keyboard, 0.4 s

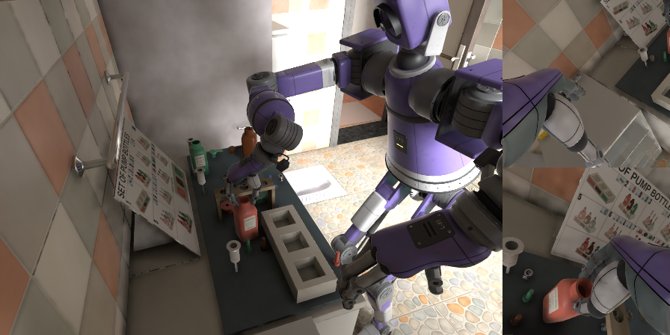R -47 536 613, 0 100 0, -100 0 6, 28, tips 15 23 124, 23 66 125, 6 66 125, -10 40 63. L 169 373 242, 0 100 0, 100 0 -7, 96, tips 15 12 123, 21 -106 124, 4 -106 125, -13 -107 122. Base. Camera 1497, -3 57 82, 100 5 0

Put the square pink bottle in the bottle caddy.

R> r29 x15 ring 0 0 -3
